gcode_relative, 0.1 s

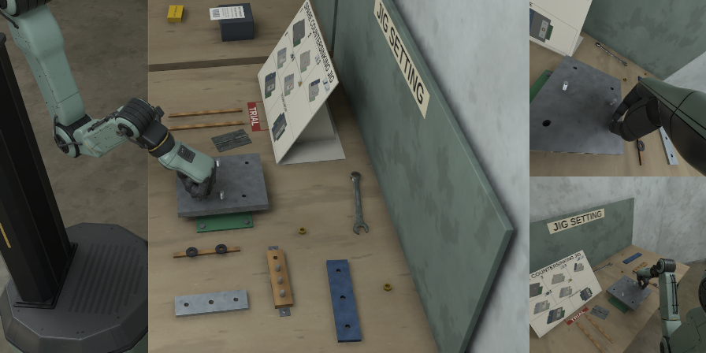R 486 -207 77, 0 0 -100, 99 -14 0, 0, tips 20 45 148, 22 68 150, 8 54 76, -14 51 67. Base. Camera 736 -1307 1223, -6 71 -70, 100 8 0

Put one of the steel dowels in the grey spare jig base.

G91 G1 X0.0 Y0.0 Z-1.1
